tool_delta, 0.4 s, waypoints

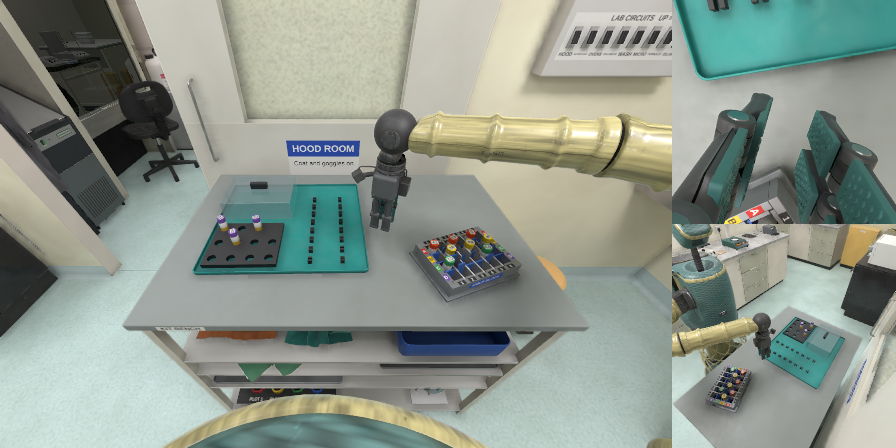R 122 434 509, 1 100 1, 43 -1 90, 29. Head 11 42. Camera 554, 0 66 75, 100 0 0

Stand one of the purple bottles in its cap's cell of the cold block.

R648465498500501500500 E500500
